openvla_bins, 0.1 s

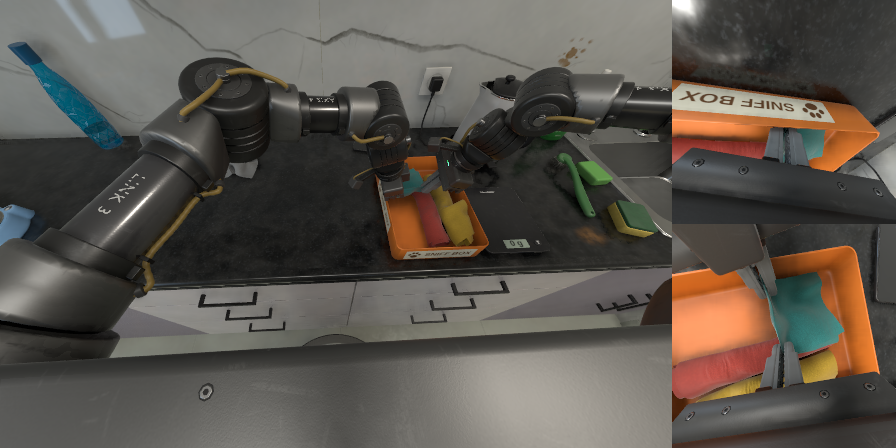R 251 -102 621, -31 34 89, -1 -93 36, 4. L 159 -88 636, 28 32 90, -9 -93 36, 5. Base. Head -3 56. Camera 522, 0 -56 -83

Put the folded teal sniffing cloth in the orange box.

128 128 127 128 128 128 42 128 128 127 128 128 128 43 128 128 128 128 128
